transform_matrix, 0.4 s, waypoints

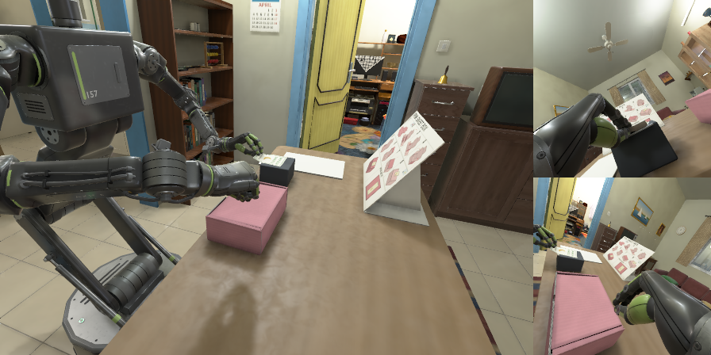R 563 -110 927, 8 49 -87, 60 68 43, 0, tips 15 42 124, 24 51 126, 6 50 125, -10 41 61, -21 40 55. L 448 306 863, 89 -19 -41, -42 -1 -91, 0, tips 15 -40 124, 24 -49 125, 7 -52 125, -10 -43 56, -22 -42 51. Base. Camera 762 -591 1240, -26 85 -45, 95 32 5
right matrix: -0.799 0.596 0.077 0.563 0.552 0.677 0.486 -0.110 0.238 0.432 -0.870 0.927; gripper: 0.000; thumb: 0.015 0.042 0.124; index: 0.024 0.051 0.126; middle: 0.006 0.050 0.125; ring: -0.010 0.041 0.061; little: -0.021 0.040 0.055
left matrix: -0.168 -0.417 0.893 0.448 -0.982 -0.012 -0.190 0.306 0.090 -0.909 -0.408 0.863; gripper: 0.000; thumb: 0.015 -0.040 0.124; index: 0.024 -0.049 0.125; middle: 0.007 -0.052 0.125; ring: -0.010 -0.043 0.056; little: -0.022 -0.042 0.051
base: 0.000 0.000 0.000

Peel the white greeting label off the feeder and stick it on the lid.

right matrix: -0.800 0.596 0.078 0.563 0.552 0.677 0.487 -0.110 0.237 0.432 -0.870 0.927; thumb: 0.015 0.045 0.123; index: 0.024 0.049 0.125; middle: 0.006 0.048 0.124
left matrix: -0.169 -0.417 0.893 0.439 -0.981 -0.011 -0.191 0.306 0.090 -0.909 -0.407 0.909; thumb: 0.018 -0.050 0.120; index: 0.023 -0.047 0.124; middle: 0.006 -0.050 0.123; little: -0.021 -0.041 0.051
